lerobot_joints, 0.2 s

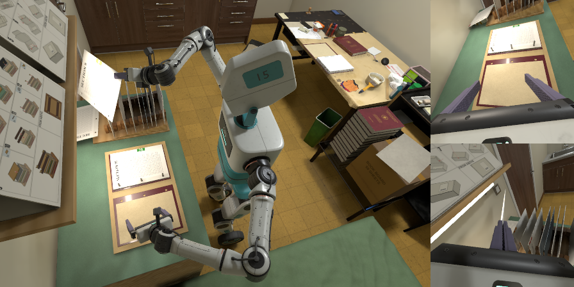R joints 149 22 -119 94 78 -94 -52, 568 -238 483, 71 -56 -43, -70 -50 -51, 2. L joints 105 69 -115 101 -53 44 -64, 521 235 122, 32 -63 -71, -94 -30 -16, 128. Torso joints 375. Base. Camera 410 609 1151, -21 -56 -80, -97 20 12
{"right_j1.pos": 148.9, "right_j2.pos": 21.6, "right_j3.pos": -118.9, "right_j4.pos": 93.9, "right_j5.pos": 78.3, "right_j6.pos": -93.9, "right_j7.pos": -52.1, "right_grip.pos": 2, "left_j1.pos": 105.4, "left_j2.pos": 69.5, "left_j3.pos": -115.1, "left_j4.pos": 100.5, "left_j5.pos": -52.7, "left_j6.pos": 44.2, "left_j7.pos": -63.6, "left_grip.pos": 100, "t1.pos": 374.7, "forward.pos": 0.0, "left.pos": 0.0, "turn_left.pos": 0.0}

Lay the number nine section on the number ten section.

{"right_j1.pos": 147.8, "right_j2.pos": 28.7, "right_j3.pos": -116.2, "right_j4.pos": 104.3, "right_j5.pos": 75.1, "right_j6.pos": -85.2, "right_j7.pos": -44.5, "right_grip.pos": 1, "left_j1.pos": 105.4, "left_j2.pos": 69.5, "left_j3.pos": -115.2, "left_j4.pos": 100.6, "left_j5.pos": -52.9, "left_j6.pos": 44.1, "left_j7.pos": -63.5, "left_grip.pos": 100, "t1.pos": 375.3, "forward.pos": 0.0, "left.pos": -0.1, "turn_left.pos": 0.0}
